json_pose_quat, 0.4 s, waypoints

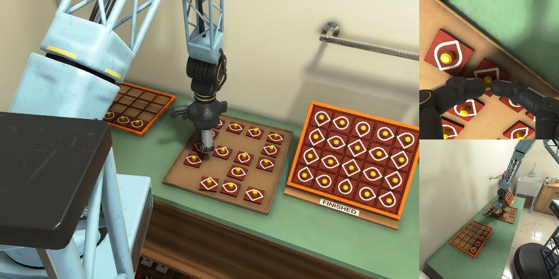R 588 -174 21, 7 2 -100, 94 32 7, 6, tips 0 -17 158, 30 123 159, 0 12 160, -30 121 161. Camera -282 -245 772, 76 4 -64, 9 -100 4
{"arm": {"position": [0.588, -0.174, 0.021], "rotation": [0.022, 0.582, 0.812, 0.030], "gripper": 0.006, "thumb": [0.000, -0.017, 0.158], "index": [0.030, 0.123, 0.159], "middle": [0.000, 0.012, 0.160], "ring": [-0.030, 0.121, 0.161]}}

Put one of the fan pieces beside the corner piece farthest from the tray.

{"arm": {"position": [0.591, -0.169, 0.044], "gripper": 0.000, "index": [0.030, 0.113, 0.166], "middle": [0.000, 0.010, 0.159], "ring": [-0.030, 0.115, 0.165]}}
